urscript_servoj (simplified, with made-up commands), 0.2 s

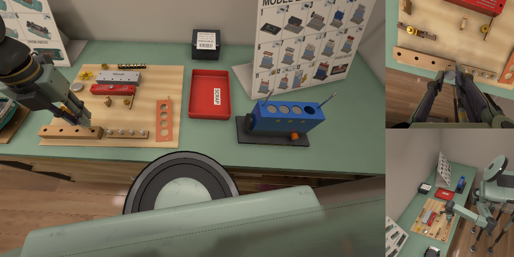R joints -110 105 66 121 65 101 -22, 485 265 104, 0 0 -100, 9 -100 0, 24. Torso joints 558. Base. Head -8 61. Camera 221 -9 449, 48 -7 -88, -15 -99 0
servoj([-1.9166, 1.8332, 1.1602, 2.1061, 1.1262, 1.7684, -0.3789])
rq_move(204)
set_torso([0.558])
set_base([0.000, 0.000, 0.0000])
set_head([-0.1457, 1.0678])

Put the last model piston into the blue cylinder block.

servoj([-1.8800, 1.8503, 1.1637, 2.0991, 1.1161, 1.7591, -0.4107])
rq_move(255)
